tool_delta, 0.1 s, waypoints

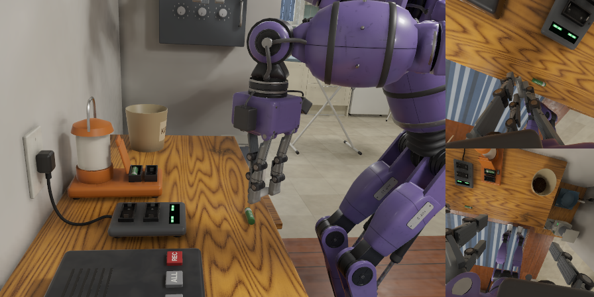R -44 -34 1050, -1 100 0, -11 0 99, 128. L 79 278 623, 0 100 0, -68 0 73, 12. Camera 386, 2 32 95, 100 -5 0

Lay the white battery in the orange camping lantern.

R500500472500499500500 L500500501500500499488
